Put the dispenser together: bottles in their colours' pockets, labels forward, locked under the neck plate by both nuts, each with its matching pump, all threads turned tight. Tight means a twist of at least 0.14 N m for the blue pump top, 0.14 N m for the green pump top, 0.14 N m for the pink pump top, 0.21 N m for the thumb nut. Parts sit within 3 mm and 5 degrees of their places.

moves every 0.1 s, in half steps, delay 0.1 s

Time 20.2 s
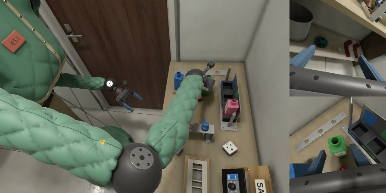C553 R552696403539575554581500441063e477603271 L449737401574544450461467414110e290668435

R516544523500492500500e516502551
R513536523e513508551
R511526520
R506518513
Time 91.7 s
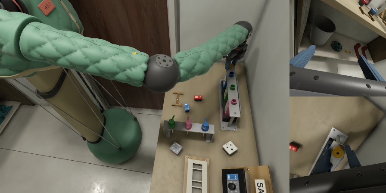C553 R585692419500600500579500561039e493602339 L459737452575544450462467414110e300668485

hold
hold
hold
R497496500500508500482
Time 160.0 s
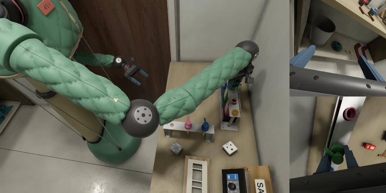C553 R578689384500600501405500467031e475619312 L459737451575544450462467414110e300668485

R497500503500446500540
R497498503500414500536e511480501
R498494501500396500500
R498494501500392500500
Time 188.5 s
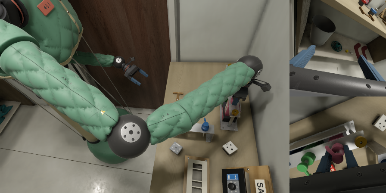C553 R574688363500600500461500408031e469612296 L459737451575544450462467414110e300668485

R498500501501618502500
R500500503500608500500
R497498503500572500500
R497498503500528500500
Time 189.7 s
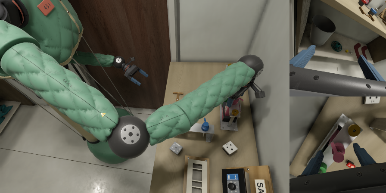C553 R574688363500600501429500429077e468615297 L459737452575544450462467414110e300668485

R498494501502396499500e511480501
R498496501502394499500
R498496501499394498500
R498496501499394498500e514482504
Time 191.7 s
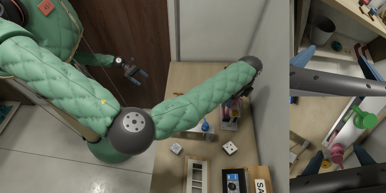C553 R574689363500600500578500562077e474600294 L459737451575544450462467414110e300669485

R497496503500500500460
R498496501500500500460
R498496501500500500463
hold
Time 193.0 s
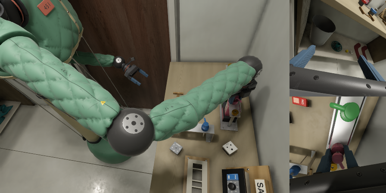C553 R574689363500600500598500519031e473602294 L459737451575544450462467414110e300668485

R498498504500608500500e499520511
R497498503500606500500
R498498501500608500500
R498498501500608500500e498520510
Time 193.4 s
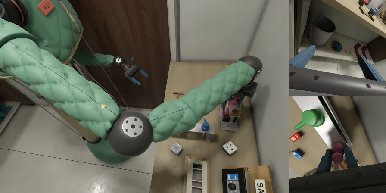C553 R574689363500600500583500444031e472605294 L459737451575544450462467414110e300668485

R500498503502608499500
R498498504502610499500
R498498501500606500500e497522513
R498498501500608500500
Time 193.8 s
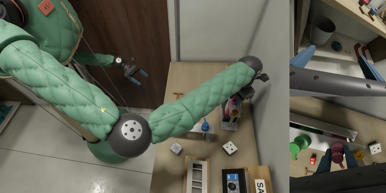C553 R574689363500600500511500401031e470611295 L459737451575544450462467414110e300669485

R498498501500606500500
R497498503500610500500e494524512
R498498501500608500500
R498498501502606499500
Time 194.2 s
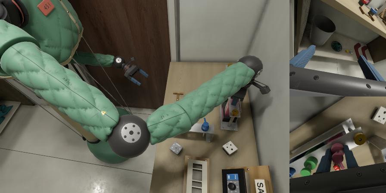C553 R574689363500600500446500416031e469614296 L459737452575544450462467414110e300668485

R498498501500600497500e497522513
R498498501499566498500
hold
hold
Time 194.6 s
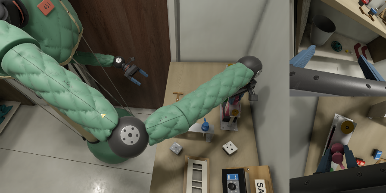C553 R574689363500600500406500465031e467618298 L459737452575544450462467414110e300668485

R498498501500500500500
hold
R498496501500498500540
R498492501499492498540
R498486501499478498540
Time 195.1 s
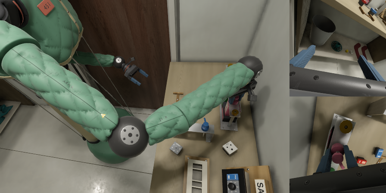C553 R574689363499600500406500467035e467618298 L459737452575544450462467414110e300668485

R498488504500446500532
R498492504500414500500
R497496503500398500500e513478500
R498496501500396500500
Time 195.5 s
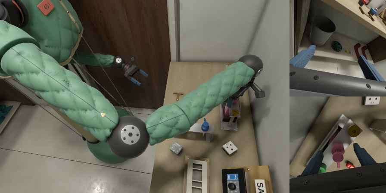C553 R574688363500600500429500430078e468616297 L459737451575544450462467414110e300668485

R498496501500394500500
R498496501500392500500e511480501
R498496501500392500500
R498494501500394500500
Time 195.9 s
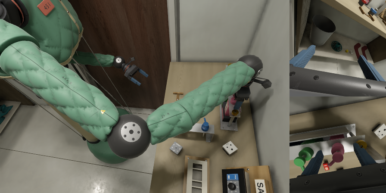C553 R574688363500600500507500400078e470610295 L459737451575544450462467414110e300668485

R497498503500394500500e511482504
R497496503500394500500
R498496501500394500500
R497500503500392500500e512486506
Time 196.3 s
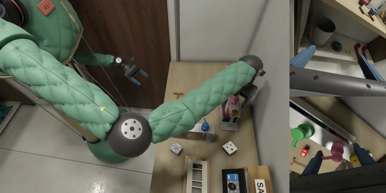C553 R574688363500600500567500425078e471607294 L459737452575544450462467414110e300668485

R497500503500392500500
R500498503500394500500
R500500503500394500500e510488510
R497500503499396498500
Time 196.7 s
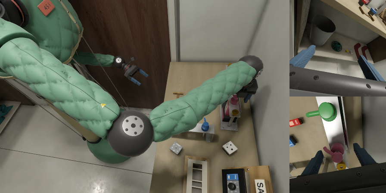C553 R574688363500600500600500493078e472604294 L459737451575544450462467414110e300669485

R497498503499396498500
R497498503500400500500e511488507
R498498501500436500500
R498498501500474500500
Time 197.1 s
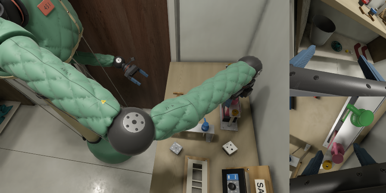C553 R574689363500600500580500560078e473601294 L459737451575544450462467414110e300668485

hold
hold
R500496503500500500460
R498496504500500500460
R497496503500500500460
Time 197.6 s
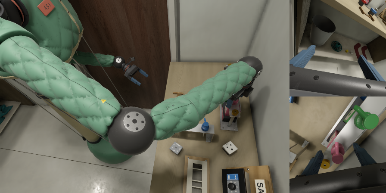C553 R574689363500600500577500563078e474600294 L459737451575544450462467414110e300669485

R497496503500500500469
R498496501
hold
hold
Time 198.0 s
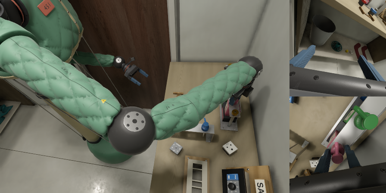C553 R574689363500600500577500564031e474600294 L459737452575544450462467414110e300669485

hold
R497496503499508498491
R497496503499544498500
R498496501500582500500
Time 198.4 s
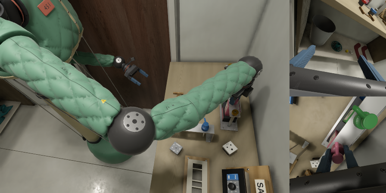C553 R574689363500600500580500559031e474600294 L459737452575544450462467414110e300669485

R498498501500602500500e498518510
R498498501500608500500
R498496501500608500500
R500496503500610500500e502516512
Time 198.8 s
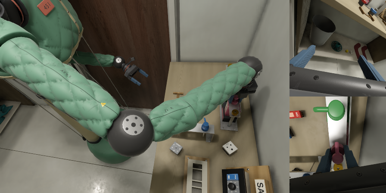C553 R574689363500600500600500491031e472603294 L459737452575544450462467414110e300668485

R498496504499608498500
R498496504500608500500
R498498501500608500500
R498498501500608500500e499520511
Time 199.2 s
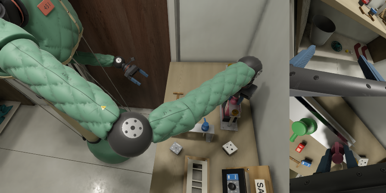C553 R574689363500600500564500424031e471607295 L459737452575544450462467414110e300668485

R498496501500608500500
R498496501500610500500
R497496503500610500500e496522511
R497496503499610498500
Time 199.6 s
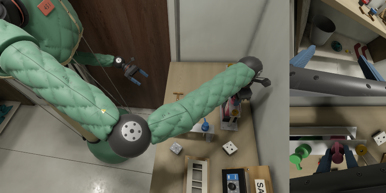C553 R574689363500600500493500400031e470611296 L459737452575544450462467414110e300668485

R498496501500606500500
R498498501500606500500e497522515
R498496501500610500500
R497496503499604498500
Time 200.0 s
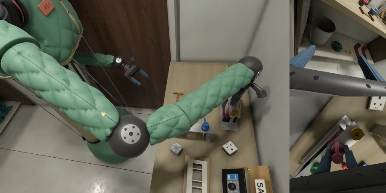C553 R574689363500600500425500434031e468615297 L459737452575544450462467414110e300668485

R497496503499566498500
hold
R500496503500504500500
hold
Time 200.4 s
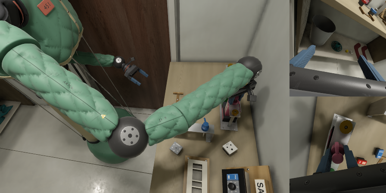C553 R574690363500600500406500467031e467619298 L459737452575544450462467414110e300668485

R500496503500498500540
R498488501500492500540
R497482503500480500540e507486499
R497486503499448498525e510480497
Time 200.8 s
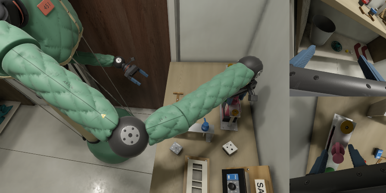C553 R574689363499600500407500464063e467618298 L459737451575544450462467414110e300668485

R498492501499414498500e512478498
R498496501500398500500e513480500
R498496501500394500500
R498496501500392500500
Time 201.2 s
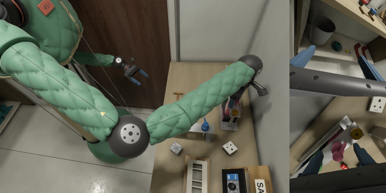C553 R574688363500600500443500418077e469614296 L459737451575544450462467414110e300668485

R497496503500394500500e513480503
R497496503500394500500
R498496501500392500500
R497500503500394500500e512484506
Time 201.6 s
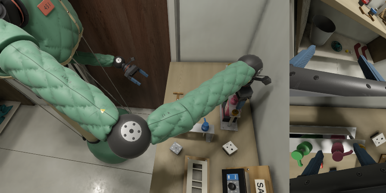C553 R574688363500600500525500403077e470609295 L459737452575544450462467414110e300668485

R500498503500394500500
R498498501500394500500
R497500503500392500500e509488505
R498500501500392500500
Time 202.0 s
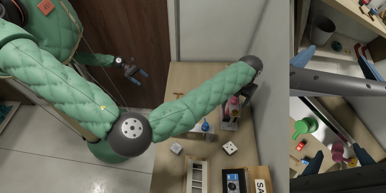C553 R574688363500600500580500440077e471606294 L459737452575544450462467414110e300668485

R500498503500394500500
R497500503500394500500e512486508
R497500503499396498500
R498500501499394498500
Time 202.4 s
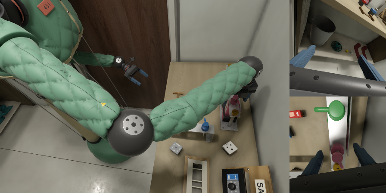C553 R574689363500600500599500512077e473603294 L459737452575544450462467414110e300668485

R497500503500402500500e513490510
R498498501500436500500
hold
hold
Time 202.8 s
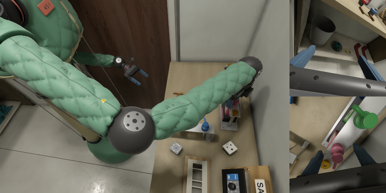C553 R574690363500600500577500563077e474600294 L459737452575544450462467414110e300668485

hold
R497496503500500500460
R497496503500500500460
R498496504500500500460
R500496503500500500460
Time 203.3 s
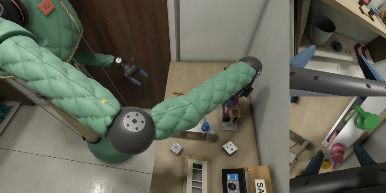C553 R574689363500600500577500563065e474600294 L459737451575544450462467414110e300668485

R498496501500500500472
hold
R497498503
hold
R497496503500520500500
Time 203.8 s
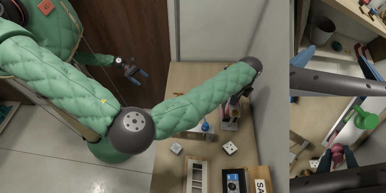C553 R574689363500600500577500563032e474600294 L459737452575544450462467414110e300668485

R497496503500558500490
R497498503500586500500
R497498503498594501500e502514512
R498496501498594501500
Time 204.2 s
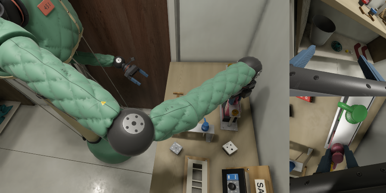C553 R574690363500600500594499533031e473602294 L459737452575544450462467414110e300668485

R500496503500596500500
R498498501500598500500
R497496503500598500500e500516510
R497496503500596500500
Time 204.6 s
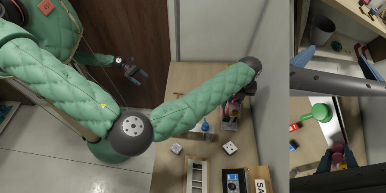C553 R574690363500600500591500458031e472606294 L459737452575544450462467414110e300668485

R500496503500598500500
R500496503500592500500e497520513
R498496501500582500500
R498496501502578499500e499512508
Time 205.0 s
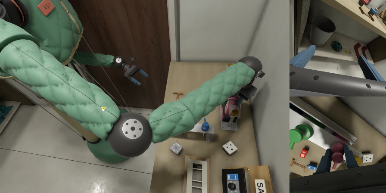C553 R574690363500600500546500411031e471609295 L459737451575544450462467414110e300668485

R498496501502574499500
R498496501500574500500
R498498501500574500500
R498498501500560500500
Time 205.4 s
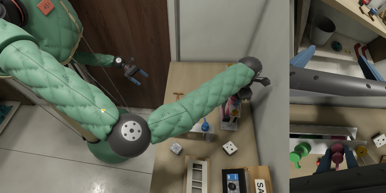C553 R574690363500600500502500400032e470611296 L459737452575544450462467414110e300668485

R498498501500534500500
hold
hold
R497498503500502500515
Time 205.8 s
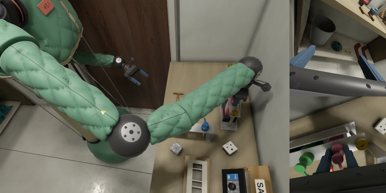C553 R574690363500600500475500403031e469613296 L459737452575544450462467414110e300668485

hold
hold
hold
R497492503
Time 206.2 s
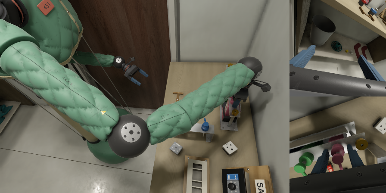C553 R574690363500600500475500403046e469613296 L459737451575544450462467414110e300668485

R497482503e507490502
R498470501
R498452501
R498440501499498498500
